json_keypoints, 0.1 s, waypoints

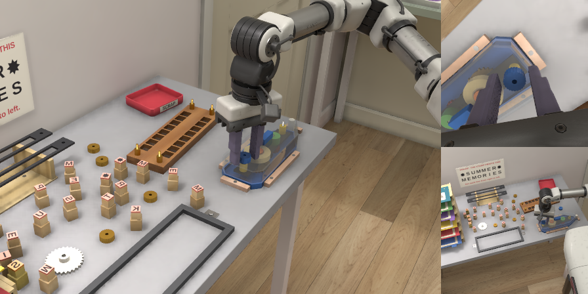R 576 210 56, 0 0 -100, 27 96 0, 33. Camera 60 888 602, 55 -65 -53, -74 -67 5
{"arm": {"points": [575.3, 209.5, 176.3, 568.7, 184.2, 56.2, 583.0, 235.3, 56.3]}}

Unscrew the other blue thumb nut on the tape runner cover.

{"arm": {"points": [575.8, 209.7, 176.6, 554.3, 194.4, 56.6, 597.9, 224.9, 56.7]}}
